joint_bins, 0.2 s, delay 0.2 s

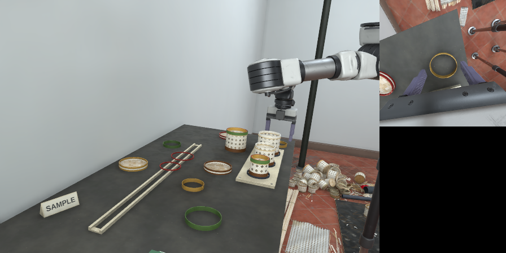R joints -38 82 105 137 107 86 -6, 506 -168 37, 0 0 -100, -100 9 0, 83. Torso joints 616. Base. Camera 434 1045 357, 35 -90 -25, -93 -37 5

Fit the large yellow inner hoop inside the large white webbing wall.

128 127 132 127 131 126 128 192 128 128 128 128
